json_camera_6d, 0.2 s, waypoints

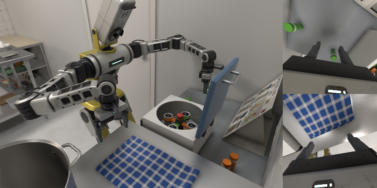R -111 149 732, 3 86 51, -75 35 -56, 110. L 397 -30 1128, 9 86 50, -42 48 -77, 60. Base. Camera 714, -3 -86 -51
{"right": {"position": [-0.111, 0.149, 0.732], "rotation": [0.656, 0.369, -0.658, -0.754, 0.351, -0.555], "gripper": 0.110}, "left": {"position": [0.397, -0.030, 1.128], "rotation": [0.901, 0.141, -0.410, -0.424, 0.484, -0.765], "gripper": 0.060}, "base": [0.000, 0.000, 0.000]}

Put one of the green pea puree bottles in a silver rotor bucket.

{"right": {"position": [-0.111, 0.149, 0.733], "rotation": [0.656, 0.369, -0.658, -0.754, 0.350, -0.556], "gripper": 0.110}, "left": {"position": [0.430, -0.048, 1.181], "rotation": [0.963, 0.080, -0.257, -0.261, 0.508, -0.821], "gripper": 0.060}, "base": [0.000, 0.000, 0.000]}
